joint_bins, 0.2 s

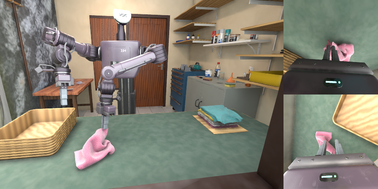R joints 112 30 -113 84 -69 11 13, 607 -149 241, 23 6 -97, -72 -66 -22, 28. L joints 91 13 -109 82 -64 -2 123, 522 1 84, 12 -9 -99, 60 80 0, 5. Torso joints 759. Base. Camera 1198 261 453, -96 -9 -27, -9 100 0

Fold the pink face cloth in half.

128 128 128 128 128 128 128 65 130 140 128 148 129 122 126 16 128 128 128 128
